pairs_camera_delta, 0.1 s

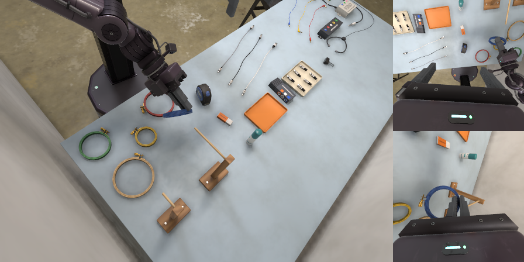R -31 -71 632, 57 69 44, 71 -14 -69, 6. L 129 -301 512, -14 41 90, -83 44 -33, 110. Camera 725, 14 -41 -90

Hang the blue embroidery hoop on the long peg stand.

R: position x=+4 y=-5 z=-4 rotation rx=-11.9 ry=-10.2 rz=-7.3 grip=-6 | L: position x=+0 y=+0 z=+0 rotation rx=-0.1 ry=+0.0 rz=-0.1
